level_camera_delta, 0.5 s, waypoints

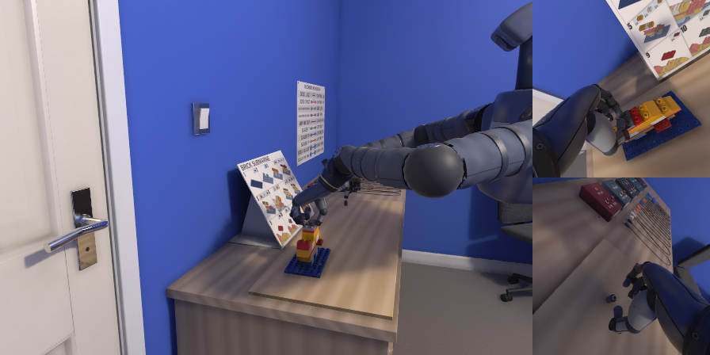R 356 397 1610, 0 100 0, 32 0 95, 23, tips 17 20 106, 17 74 107, 6 43 75, -10 40 66, -21 39 59. L 109 324 979, 0 100 1, 95 0 -32, 0, tips 18 -37 103, 18 -58 107, 6 -44 68, -10 -41 61, -22 -40 55. Base. Camera 440, 0 18 98, 100 1 0

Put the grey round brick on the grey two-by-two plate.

R500526499500500500490t501505500i501490500m500500500l500500499 L521470438500500500528t497520504i498481500m500500506r500501505l501501504 B500500500
